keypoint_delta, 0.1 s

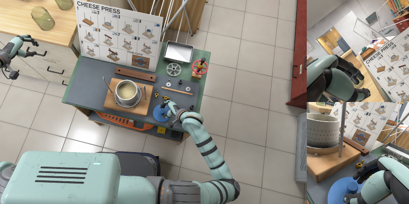R 46 1013 260, -53 84 -6, -11 0 99, 32, tips 13 17 104, 18 61 105, 4 62 105. L -456 727 435, 30 89 35, -21 42 -88, 19, tips 13 -23 105, 18 -55 106, 3 -55 105. Base. Camera 1069, 0 96 29, 100 0 0

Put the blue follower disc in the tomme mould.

R498508501498501509500501491t500505500i500495500m500495500 L500500500t500500500m500501501 B500500500
